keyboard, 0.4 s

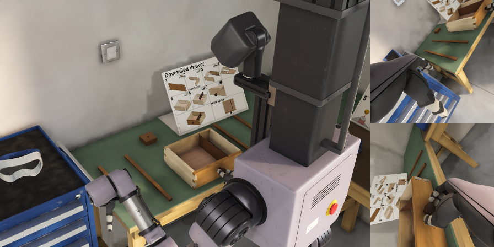R 163 1233 1510, -59 1 81, 66 58 48, 35, tips 15 22 124, 23 72 126, 5 72 125, -11 40 65, -27 38 59. L -244 1122 1153, 0 100 0, 17 0 -99, 96, tips 15 12 123, 26 -106 124, 5 -106 126, -16 -107 122, -39 -99 105. Base. Camera 1281, 0 55 83, 100 -1 0

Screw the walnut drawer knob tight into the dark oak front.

R> a1 f1 i29 l39 little 0 0 1
